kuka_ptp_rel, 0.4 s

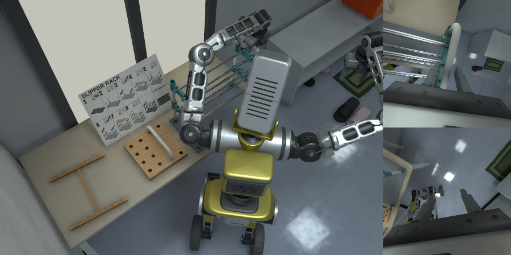R joints 147 64 -118 89 114 -115 24, 379 -393 409, 0 0 -100, 0 -100 0, 64. L joints 126 3 -109 60 117 -89 99, 529 13 377, 24 4 -97, 71 -69 14, 38. Torso joints 335. Base. Camera -674 120 1573, 53 7 -85, 14 -99 0

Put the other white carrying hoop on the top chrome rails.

L: PTP_REL {A1 2.40, A2 -2.21, A3 2.77, A4 -8.46, A5 0.70, A6 -6.78, A7 -4.68}
